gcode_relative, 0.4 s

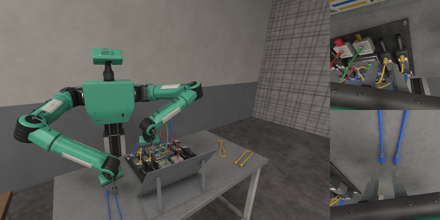R 477 -29 79, -50 -4 -87, 29 -95 -12, 28. L 429 204 203, -34 14 -93, -22 -97 -6, 28. Base. Camera 1225 16 706, -91 31 -29, 32 95 1

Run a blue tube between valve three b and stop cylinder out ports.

T1 G91 G1 X2.4 Y-20.3 Z-4.0 A-7.4 B12.0 C-6.8 S27.7
T2 G91 G1 X12.6 Y-64.4 Z-30.1 A2.0 B8.2 C2.2 S27.7
